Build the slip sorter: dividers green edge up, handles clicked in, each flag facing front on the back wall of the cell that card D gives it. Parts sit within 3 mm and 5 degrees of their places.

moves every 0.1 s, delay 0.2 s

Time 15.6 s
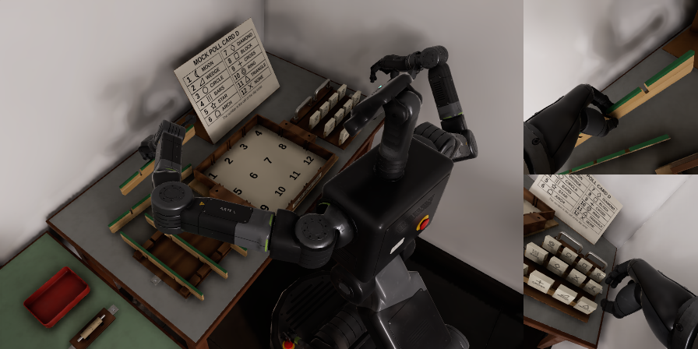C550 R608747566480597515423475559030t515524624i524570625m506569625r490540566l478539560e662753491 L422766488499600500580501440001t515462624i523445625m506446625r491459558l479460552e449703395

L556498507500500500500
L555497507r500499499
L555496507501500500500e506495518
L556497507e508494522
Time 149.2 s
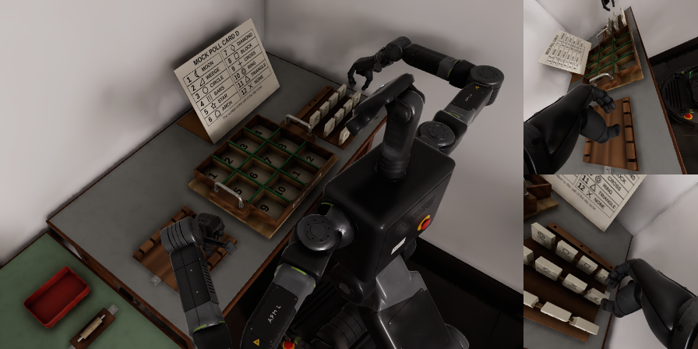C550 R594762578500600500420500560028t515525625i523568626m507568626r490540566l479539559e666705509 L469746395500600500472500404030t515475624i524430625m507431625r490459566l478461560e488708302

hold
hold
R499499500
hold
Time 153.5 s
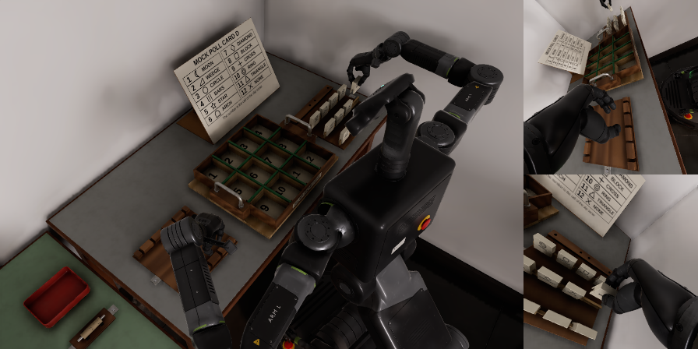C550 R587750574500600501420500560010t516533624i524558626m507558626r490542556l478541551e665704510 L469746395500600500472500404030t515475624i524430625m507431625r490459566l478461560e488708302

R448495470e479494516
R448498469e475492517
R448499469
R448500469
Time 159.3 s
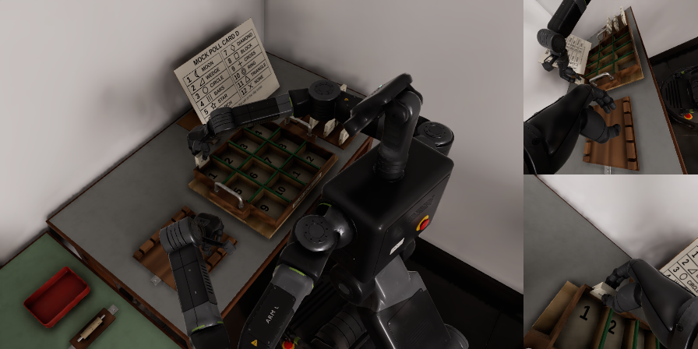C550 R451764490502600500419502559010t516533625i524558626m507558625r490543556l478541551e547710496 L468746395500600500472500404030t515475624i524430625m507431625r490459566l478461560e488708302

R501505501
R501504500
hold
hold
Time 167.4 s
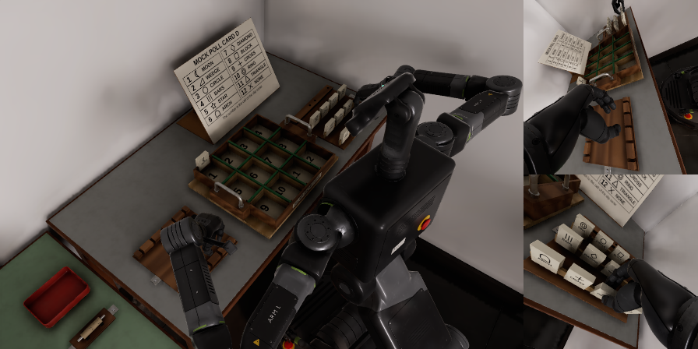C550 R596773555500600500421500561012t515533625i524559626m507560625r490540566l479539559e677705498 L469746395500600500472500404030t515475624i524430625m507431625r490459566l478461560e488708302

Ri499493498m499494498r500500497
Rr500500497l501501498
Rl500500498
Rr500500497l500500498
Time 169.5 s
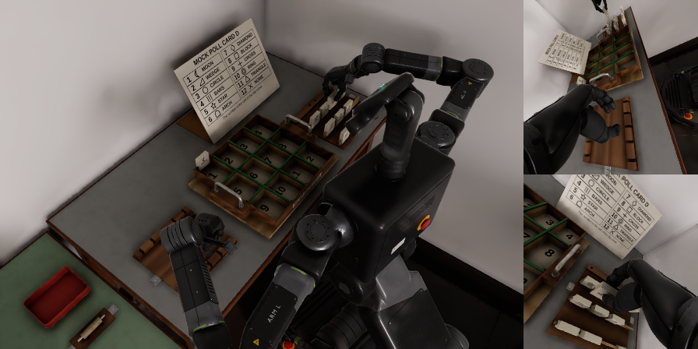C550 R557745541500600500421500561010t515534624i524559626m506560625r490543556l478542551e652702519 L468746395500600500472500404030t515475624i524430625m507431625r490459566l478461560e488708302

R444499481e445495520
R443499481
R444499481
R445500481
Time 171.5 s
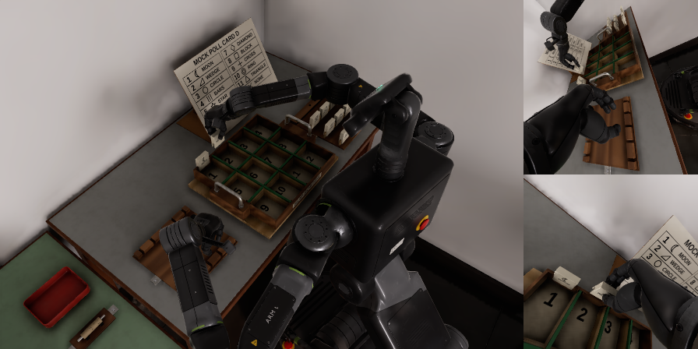C550 R463759508499600501420499560010t515534624i524559626m506560625r490543556l478542551e561708511 L468746395500600500472500404030t515475624i524430625m507431625r490459566l478461560e488708302

hold
R501499500
Ri499492497
hold
R502499500
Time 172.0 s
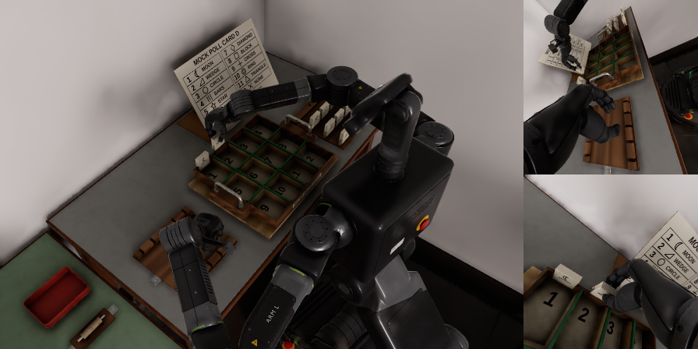C550 R463760508499600501420499560010t515534624i524559626m506560625r490543556l478542551e561708511 L468746395500600500472500404030t515475624i524430625m507431625r490459566l478461560e488708302

R503499500
hold
hold
hold
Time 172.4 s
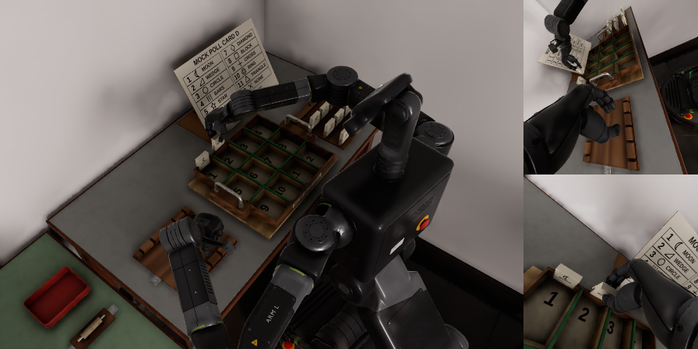C550 R463760507499600501420499560010t515534625i524559625m506560625r490543556l478542551e562708511 L468746395500600500472500404030t515475624i524430625m507431625r490459566l478461560e488708302

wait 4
R501499499501499499500
R501500499
R501502499
R501504501
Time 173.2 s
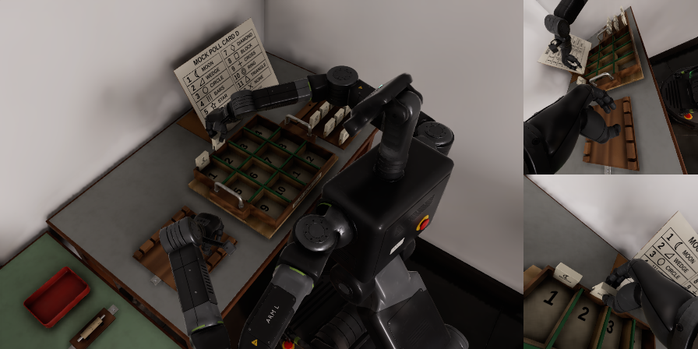C550 R464760507500600502420499559010t515534625i524559625m506560625r490543556l478542551e561708511 L468746395500600500472500404030t515475624i524430625m507431625r490459566l478461560e488708302

R501505500
R501505500
R501505500
R501504501
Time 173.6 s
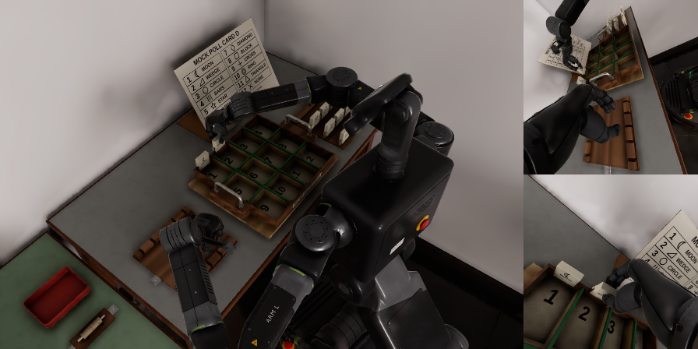C550 R464762507500600502420499560010t515534625i524559625m506560625r490543556l478542551e561709511 L468746395500600500472500404030t515475624i524430625m507431625r490459566l478461560e488708302

R501504501
R501504500500500500500
R501505500
R501505500
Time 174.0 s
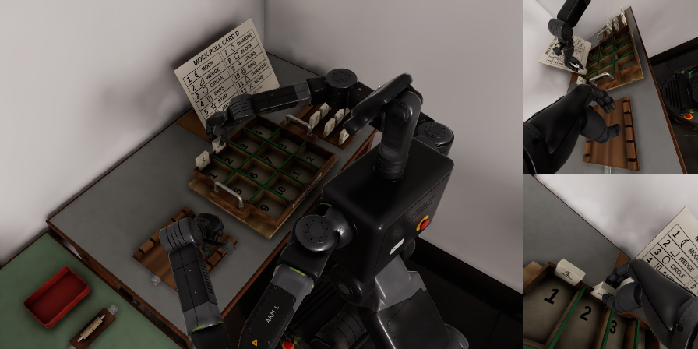C550 R464765507500600502420499560010t515534625i524559626m506559625r490543556l478542551e561710511 L468746395500600500472500404030t515475624i524430625m507431625r490459566l478461560e488708302

R501505500
R501503500e498498499
hold
hold
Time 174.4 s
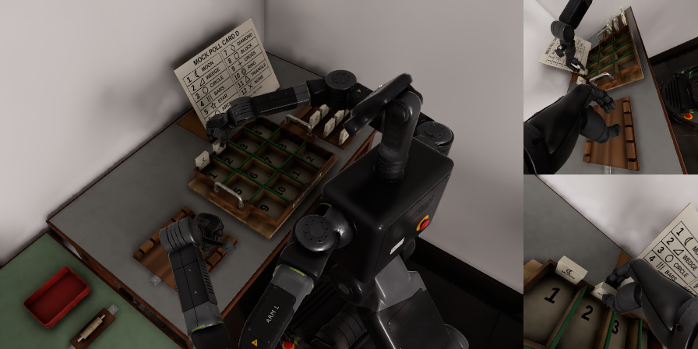C550 R464767507500600502420499560010t515534625i524559625m506559625r490543556l478542551e561711511 L468746395500600500472500404030t515475624i524430625m507431625r490459566l478461560e488708302

hold
Rt501506498i499496499m500497499
Rt501500500i500499500m500499500
Rt500499500i500501500m500501500
Rt500499500i500502500m500502500
Rt500499500i500503500m500503500
Rt500498500i500503500m500503500
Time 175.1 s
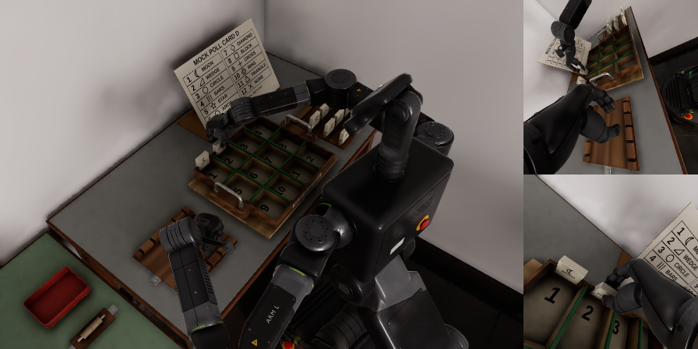C550 R464767507500600502420499560014t515532625i524561626m506561625r490543556l478542551e561710511 L468746395500600500472500404030t515475624i524430625m507431625r490459566l478461560e488708302

Rt500496500i500504500m500504500r500498504l501498502
Rt500497500r500499503l501498503
Rr500498507l500498506
Rr500500504
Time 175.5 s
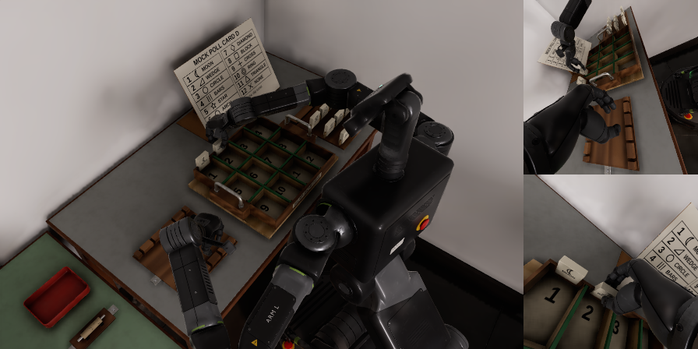C550 R464767507500600502420499560022t515528625i524565626m506565625r490542559l479540554e561710511 L468746395500600500472500404030t515475624i524430625m507431625r490459566l478461560e488708302

R501493501t500497500i500503500m500503500r500500504
R501482501r500500502l501500502
R506468503r500500502l501500502
R515458507
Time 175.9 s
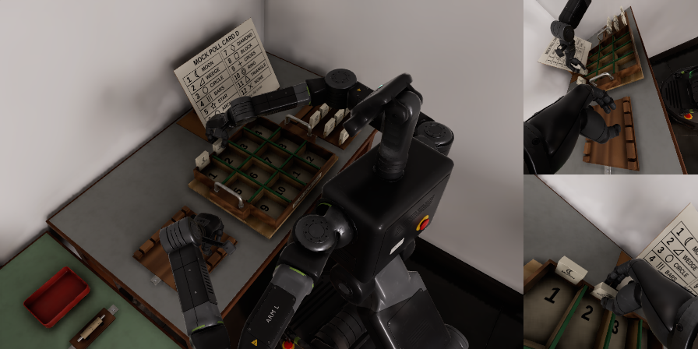C550 R464763507500600502420499560027t515526625i524567626m506568625r490541564l478539558e561709511 L468746395500600500472500404030t515475624i524430625m507431625r490459566l478461560e488708302

R528458515r500499501
R540468522r500499501e537482523
R548481527e546488525
R552492528r500500501e549494523
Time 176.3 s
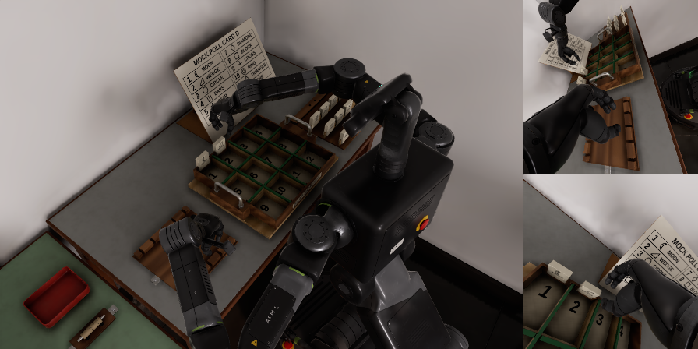C550 R473749512500600502420499560027t515525625i524568626m506568625r490541565l479539559e571702518 L468746395500600500472500404030t515475624i524430625m507431625r490459566l478461560e488708302

R553498529e551499520
R553500529499500499500
R553500529
R553500529
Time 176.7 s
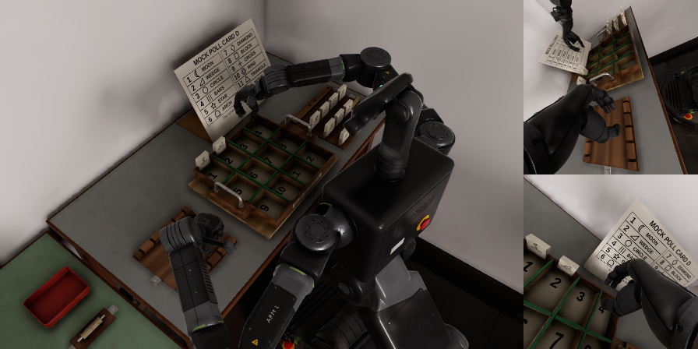C550 R493747524500600502420499560028t515525625i524568626m506568625r490540566l479539559e591701526 L468746395500600500472500404030t515475624i524430625m507431625r490459566l478461560e488708302

R553499530e555501506
R553499530e555500502
R553499529499500500500e554500498
R554500529e553502495
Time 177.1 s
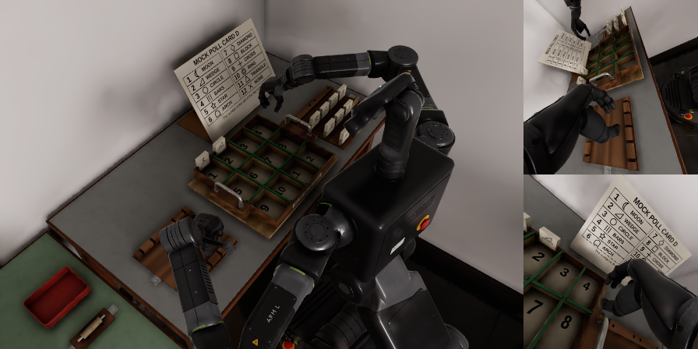C550 R514747536500600501420499560028t515525625i524568626m506568625r490541566l479539559e613702529 L468746395500600500472500404030t515475624i524430625m507431625r490459566l478461560e488708302

R553500529e551502492
R553500530
R552499530
R553504529
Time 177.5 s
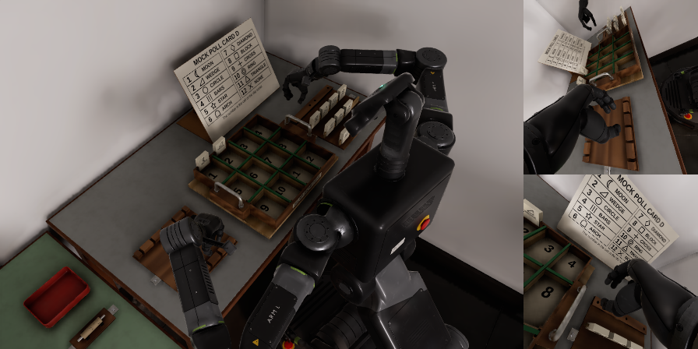C550 R537747549500600501420499560028t515525625i524568626m506568625r490541566l479539559e634702526 L468746395500600500472500404030t515475624i524430625m507431625r490459566l478461560e488708302

R550510527
R543518524499501500500
R533527519
R522534513
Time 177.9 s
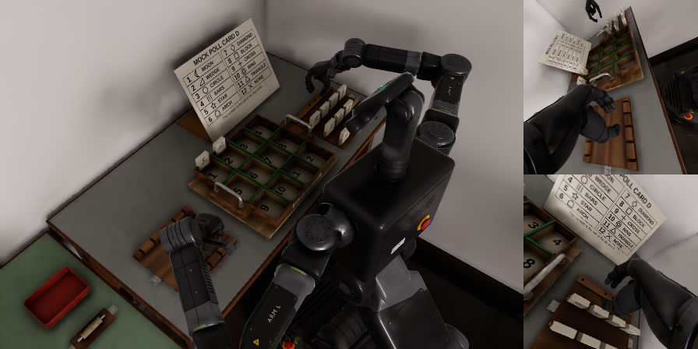C550 R554751558500600500420500560028t515525625i524568626m506568625r490541566l479539559e649705520 L468746395500600500472500404030t515475624i524430625m507431625r490459566l478461560e488708302

R512533507
R505526503
R501517501
R500508501
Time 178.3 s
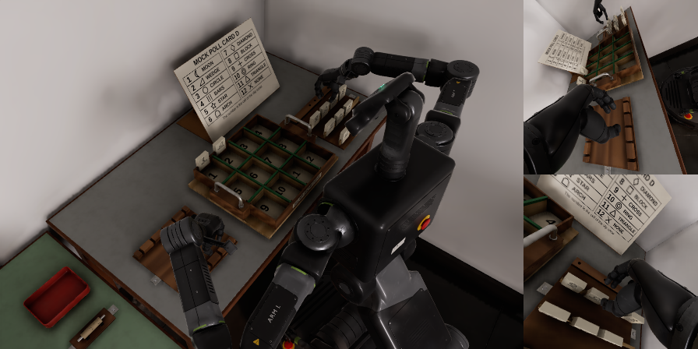C550 R561763562500600500420500560028t515525625i524568626m506568625r490541566l479539559e653708518 L468746395500600500472500404030t515475624i524430625m507431625r490459566l478461560e488708302

hold
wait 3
R499500500
R498500500
hold
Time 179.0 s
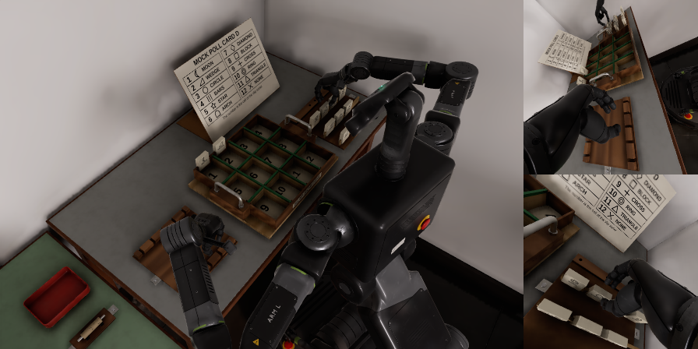C550 R561765562500600500420500560028t515525625i524568626m506568625r490541566l479539559e653708518 L468746395500600500472500404030t515475624i524430625m507431625r490459566l478461560e488708302

hold
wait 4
R499509501t500504499i500497499m500499499e499497501
R499518501t500508498i499495499m500497499r500500499l500500499e496501502
R499521501t500503500i500498500m500499500r500499500l500500501
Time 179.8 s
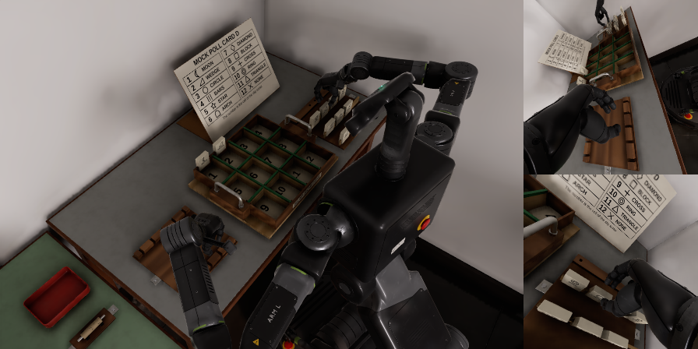C550 R560766562500600500420500560027t515525625i524568626m506568625r490541566l479539559e652708519 L468746395500600500472500404030t515475624i524430625m507431625r490459566l478461560e488708302

R499517500t500504499i500498500m500498500r500500499l500500499
R500510500501500500500t501507498i500497499m500496499r500500497l501500497
Rt500498500i500501500m500499500r500500501l501500500
R500500500l500500501
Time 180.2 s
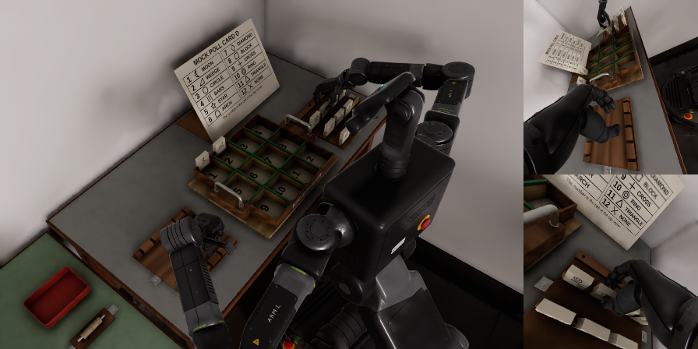C550 R560773562500600500420500560017t515532623i524563625m506565625r490540565l479539558e651709519 L468746395500600500472500404030t515475624i524430625m507431625r490459566l478461560e488708302

Rt499494502i500500501m500499501r500500502l500500502
Rt500497501i500496501m500496501
Ri500495500
Ri500494500m500495500
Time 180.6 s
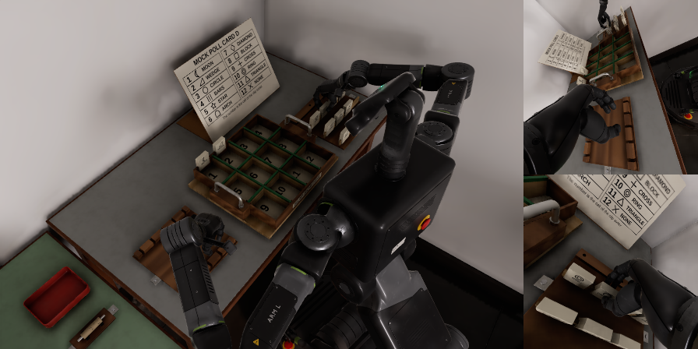C550 R560773562500600501420500560021t515528624i524564626m506564625r490540566l479539559e651709519 L468746395500600500472500404030t515475624i524430625m507431625r490459566l478461560e488708302

Ri500493500m500494500
Ri500494500m500494500
Ri500498500m500494500
Rt500505499i499497498m500498498
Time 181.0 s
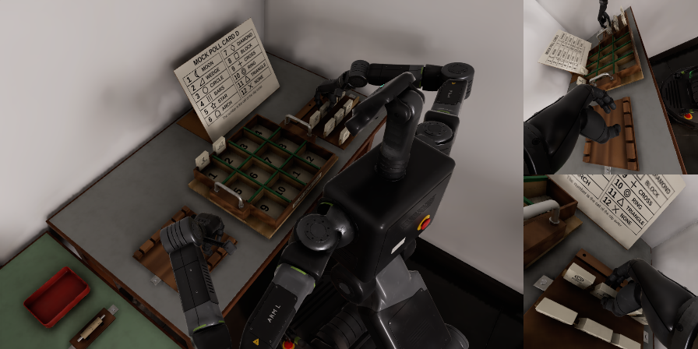C550 R560773562500600501420499560015t515528624i524558626m506558626r490540566l479539559e651709519 L468746395500600500472500404030t515475624i524430625m507431625r490459566l478461560e488708302

Rt501509498i499495498m500497497r500500498l500500498
Rt501513497i498493497m500496496r500500497
Rt501511497m500495497r500500497l501500497
Ri498492497m499494497r500500497
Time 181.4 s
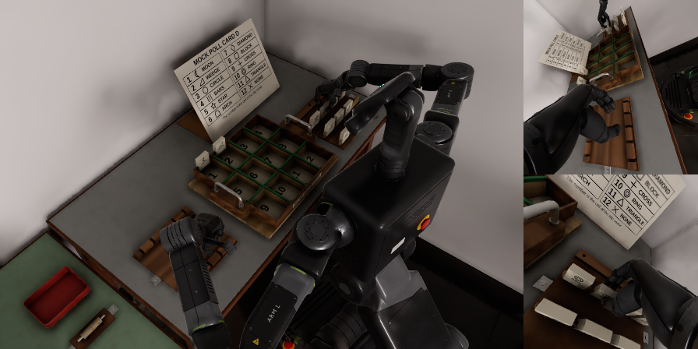C550 R560773562500600501420499560011t515531624i524556626m506557625r490540564l479539558e651709519 L468746395500600500472500404030t515475624i524430625m507431625r490459566l478461560e488708302

Rm499494498r500500497l501501497
Rr500500497
Rr500500497l500500498
Rr500500497l500500498
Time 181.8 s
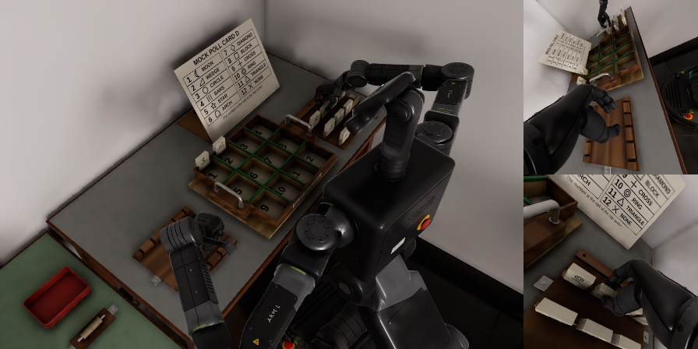C550 R560774562500600501420499560010t515531624i523556626m506557625r490540561l479540555e651709519 L468746395500600500472500404030t515475624i524430625m507431625r490459566l478461560e488708302

R500493500
R500482500
R499467499r500501498l500501498
R495454498
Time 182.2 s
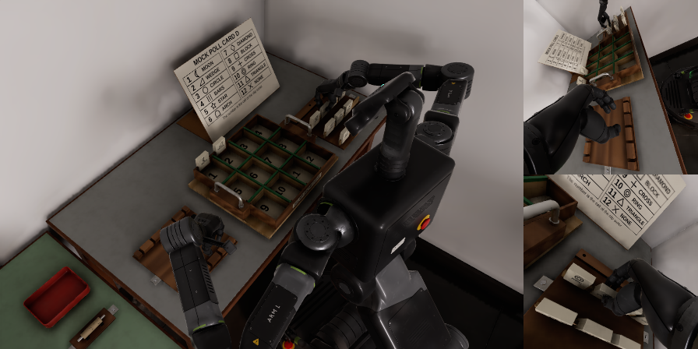C550 R560771562500600501420500560011t515530624i523556625m506556625r490540558l479540553e652709519 L468746395500600500472500404030t515475624i524430625m507431625r490459566l478461560e488708302

R487448495
R476449490i499493498r499502499l500501499
R465460485e474487513
R455473482
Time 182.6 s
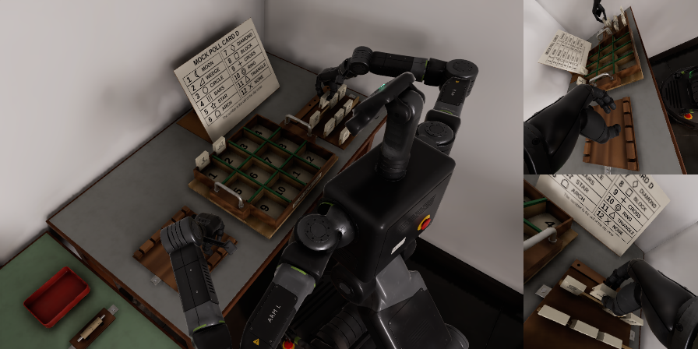C550 R557755560500600501420499560010t515530624i523556625m506556625r491541557l479541551e650705520 L468746395500600500472500404030t515475624i524430625m507431625r490459566l478461560e488708302

R449486479
R446494478
R446498477
R447500477500500501500e451497510
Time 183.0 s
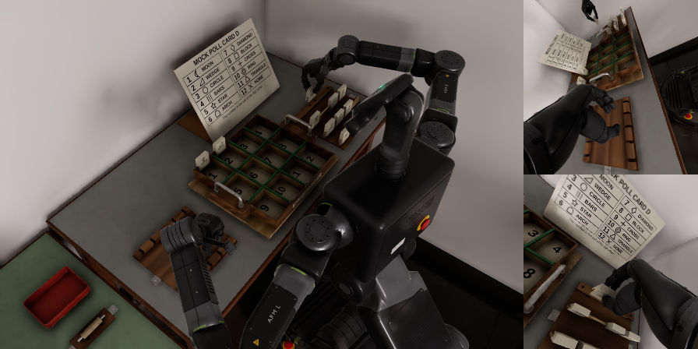C550 R539745552500600501420500560010t515530624i524555626m506556625r490542556l478542551e634702526 L468746395500600500472500404030t515475624i524430625m507431625r490459566l478461560e488709302

R447499477e451496507
R447499477e449497504
R446499477e446495500
R446500477t500511497m500496498r500501500
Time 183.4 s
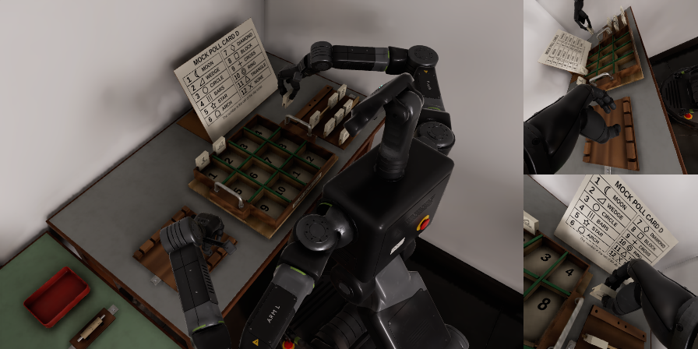C550 R515745542499600500420499560010t515530624i524555626m506556625r490542556l478542551e615701529 L468746395500600500472500404030t515475624i524430625m507431625r490459566l478461560e488709302

R447500477
R447501476
R450505478
R453512480501500501500
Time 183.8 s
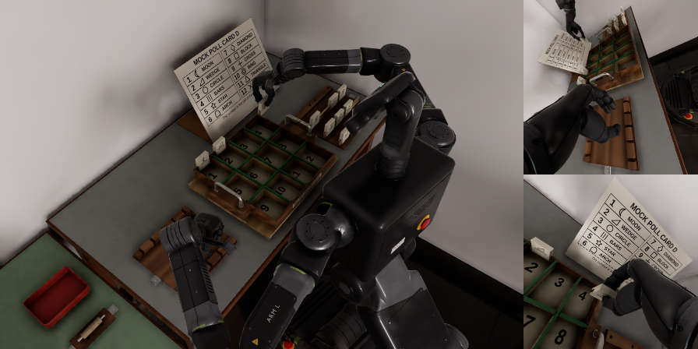C550 R494745533500600500420500560010t514530624i524555626m506556625r490543556l478542551e593700526 L468746395500600500472500404030t515475624i524430625m507431625r490459566l478461560e488708302

R463521484e463509487
R474528488e475511490
R486529494
R494524498500500501500
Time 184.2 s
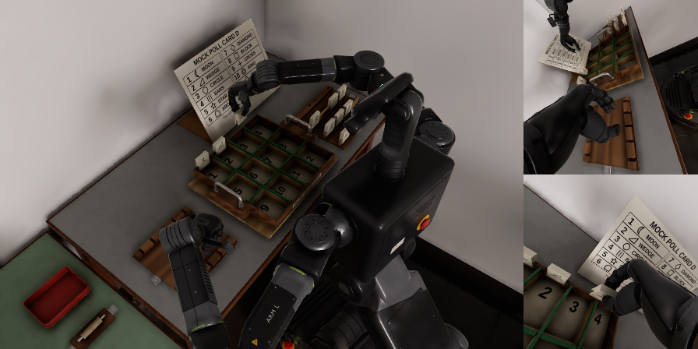C550 R478753525500600501420499560010t514530624i524555626m506557625r490543556l478542551e577704521 L468746395500600500472500404030t515475624i524430625m507431625r490459566l478461560e488709302

R500515500t502511497
hold
hold
hold
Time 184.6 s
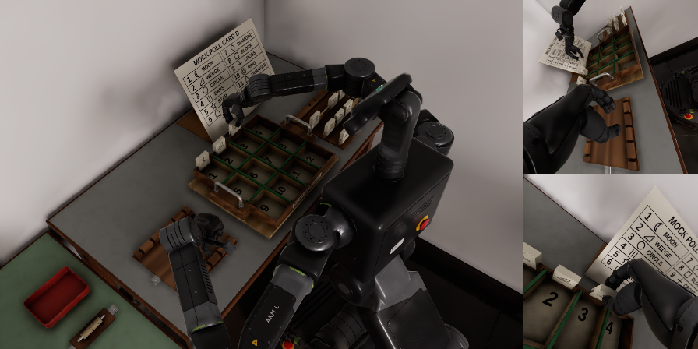C550 R476760525499600501420499560010t514530624i524555626m506556625r490543556l478542551e576707520 L468746395500600500472500404030t515475624i524430625m507431625r490459566l478461560e488709302

hold
hold
hold
R502499500
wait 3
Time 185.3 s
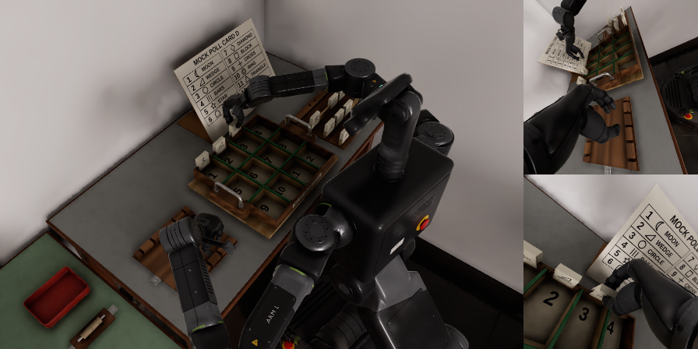C550 R476760525499600501420498560010t514530624i524555626m506556625r490543556l478542551e576707520 L468746395500600500472500404030t515475624i524430625m507431625r490459566l478461560e488709302

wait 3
R501499501500501500500t503511497
R500499501501502500500
R500501500501502499500
R500503500
R501504500
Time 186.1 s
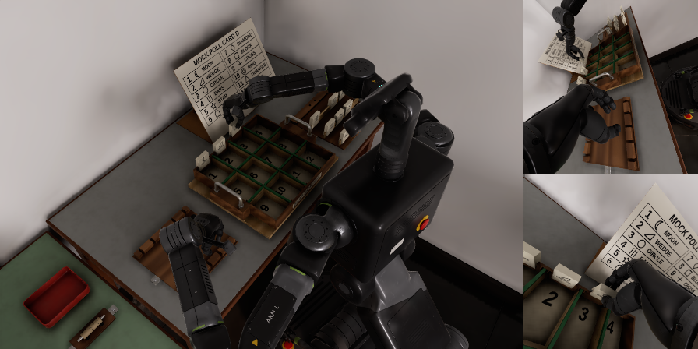C550 R476760525499600502421498562010t515530624i524555626m506556625r490543556l478542551e575707520 L468746395500600500472500404030t515475624i524430625m507431625r490459566l478461560e488709302

R501505501
R501505500
R501505500
R501504500
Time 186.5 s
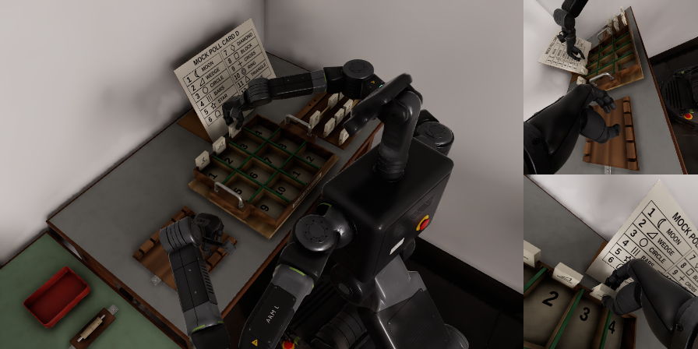C550 R476763525500600502422499562010t515530624i524555626m506556625r490543556l478542551e575709520 L468746395500600500472500404030t515475624i524430625m507431625r490459566l478461560e488709302

R501504500m500496499
R501504501
R501504500
R501504500
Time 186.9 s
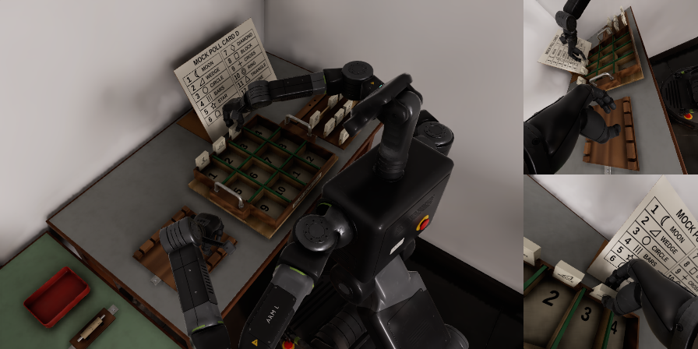C550 R476765525500600502422499562011t515530624i524555626m507556626r490543556l478542551e575710520 L468746395500600500472500404030t515475624i524430625m507431625r490459566l478461560e488709302

R501505500
hold
R501502500
hold
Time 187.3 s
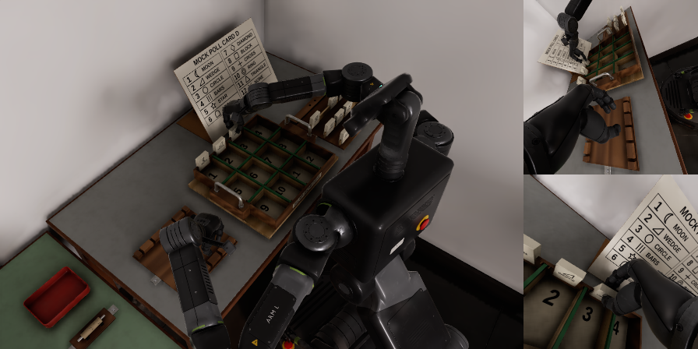C550 R476767525500600502422499562011t515530624i524555626m507556626r490543556l478542551e574711520 L468746395500600500472500404030t515475624i524430625m507431625r490459566l478461560e488709302

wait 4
R501500500
hold
hold
Rt501506499i499496499m500498499
Rt500499500i500499500m500499500
Ri500501500m500501500
Rt500498500i500502500m500502500
Rt500498500i500503500m500503500
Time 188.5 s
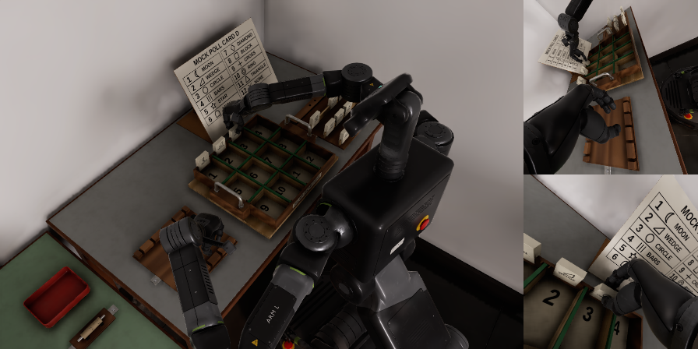C550 R476767525500600502422499562013t515529624i524556626m507557626r490543556l478542551e574711520 L468746395500600500472500404030t515475624i524430625m507431625r490459566l478461560e488709302

Rt500497500i500503500m500503500
Rt500497500i500508500m500507500r500498503l500499503
Rt500499500i500507499m500506499r500497504
Rt500502500i500505499r500498506l501498506
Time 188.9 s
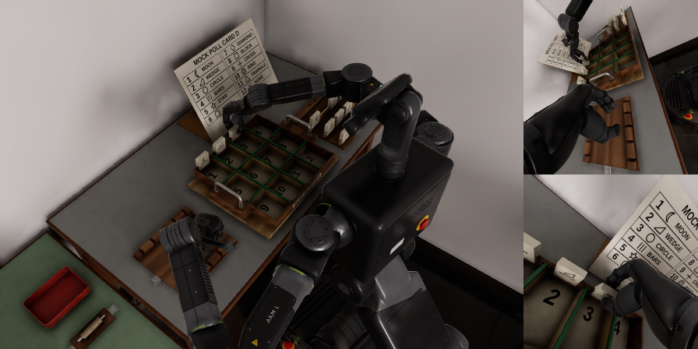C550 R476767525500600502422499562018t515526624i524559626m507560626r490543556l478542551e574711520 L468746395500600500472500404030t515475624i524430625m507431625r490459566l478461560e488709302

Rt500503500r500500504l500499503
R501493500t500499500i500503500m500503500r500500503
R501481500t500498500r500500502l500500502
R507466501r500500502e507480504
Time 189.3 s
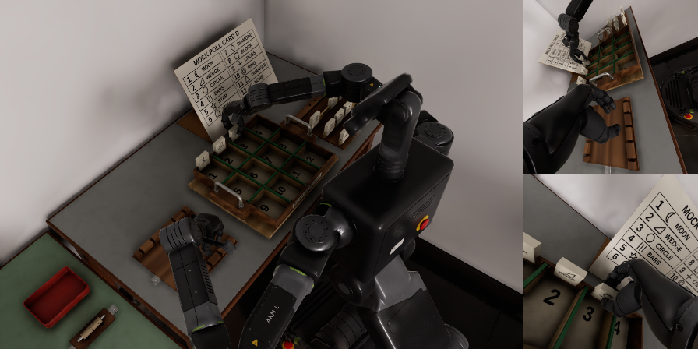C550 R476767525500600502422499562023t515528624i524566625m507566625r490541562l478540556e574711520 L468746395500600500472500404030t515475624i524430625m507431625r490459566l478461560e488709302

R516455503r500500502e514473507
R530455505r500500502l501500502
R544465507
R555480509
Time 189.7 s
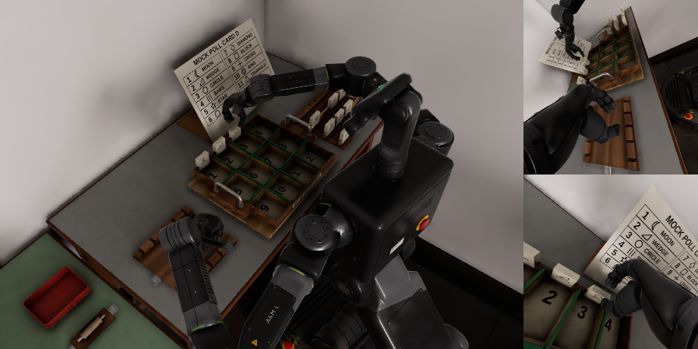C550 R482751525499600502422498562027t515526624i524568625m507568625r490540565l478540558e580702522 L468746395500600500472500404030t515475624i524430625m507431625r490459566l478461560e488708302

R560490510
R562497509499499500500e559497510
R562500509
R562500509
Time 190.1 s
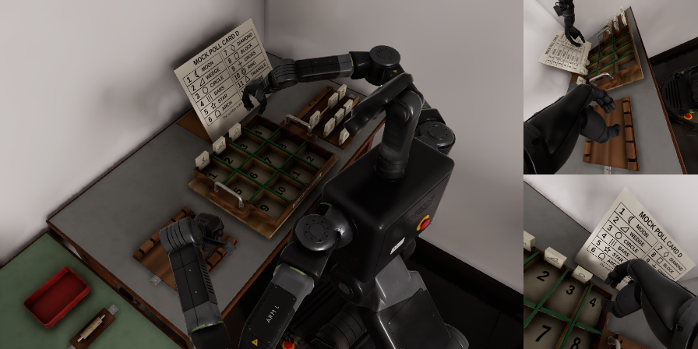C550 R504746529499600502421498562027t515526624i524568625m507568625r490541566l479540559e602700528 L468746395500600500472500404030t515475624i524430625m507431625r490459566l478461560e488708302

R562501509499500499500
R562501510
R561501510498499499500
R561502510
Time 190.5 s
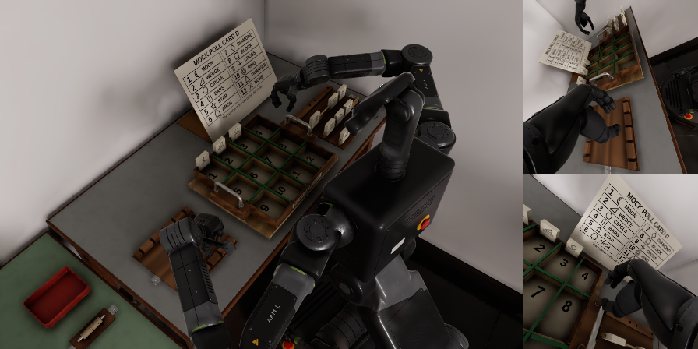C550 R525746532499600502421498562027t515526624i524568625m507568625r490541566l479540559e627701528 L468746395500600500472500404030t515475624i524430625m507431625r490459566l478461560e488708302

R561504510
R556511509
R549520508
R537530506
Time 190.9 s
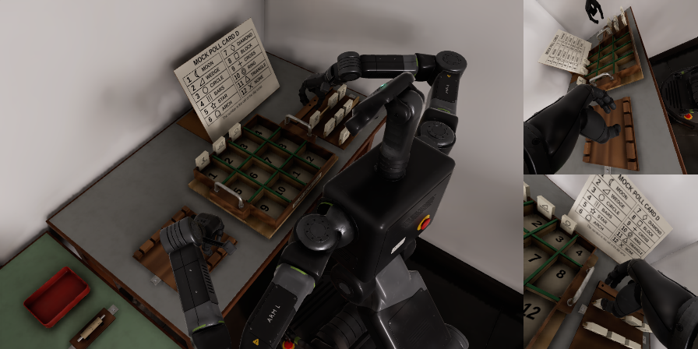C550 R550747536499600501421499561027t515526624i524568625m507568625r490541566l479540559e651703519 L468746395500600500472500404030t515475624i524430625m507431625r490459566l478461560e488708302

R524536505
R513536503
R505529502
R501518501
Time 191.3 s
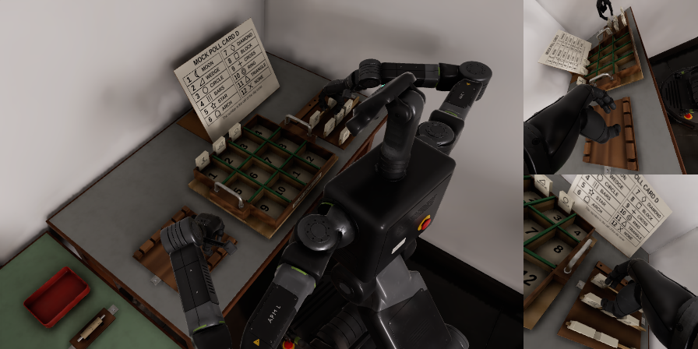C550 R563759538500600500420499561027t515526624i524568625m507568625r490541566l479540559e661706513 L469746395500600500472500404030t515475624i524430625m507431625r490459566l478461560e488708302

R499508501
hold
hold
hold
